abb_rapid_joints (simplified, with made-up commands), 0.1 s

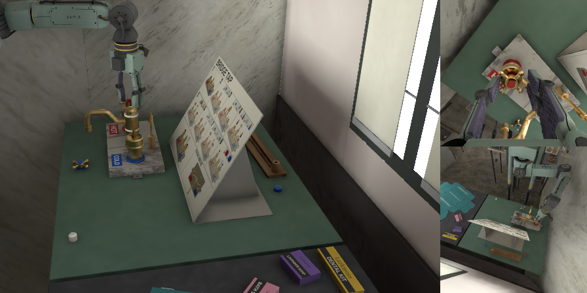R joints -94 101 84 110 -102 -91 120, 590 286 881, 1 0 -100, 69 -72 0, 48. Torso joints 621. Base. Camera 503 -1125 1456, 22 86 -46, 97 -24 2
MoveAbsJ [-94.3,100.9,84.3,110.2,-101.9,-91.2,119.6], v10, fine, tool0;
g_MoveTo 48.3;
Set_torso [620.6];
Set_base [0.0,0.0,0.0];

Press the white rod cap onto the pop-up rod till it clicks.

MoveAbsJ [-94.3,101.8,82.8,109.6,-103.3,-92.5,119.8], v80, fine, tool0;
Set_base [0.1,0.0,0.0];
